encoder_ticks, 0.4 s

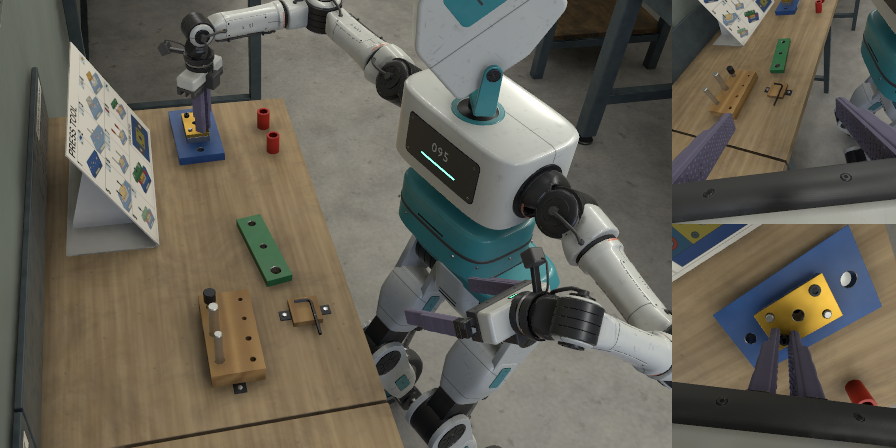R joints 38 95 -38 86 -86 90 51, 348 -610 60, 0 0 -100, -85 -53 0, 12. L joints 33 78 1 105 -43 93 -53, 362 277 280, 9 -82 -57, -100 -5 -7, 128. Torso joints 321. Base. Camera 1033 857 1220, -45 -59 -68, -83 56 6
2476,3133,1614,3025,1071,3070,2624,12,2422,2938,2060,3243,1563,3111,1442,128,321,0,0,2048

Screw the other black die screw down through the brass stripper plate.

2462,3133,1628,3027,1071,3070,3208,0,2421,2939,2061,3243,1564,3111,1441,128,321,0,0,2048
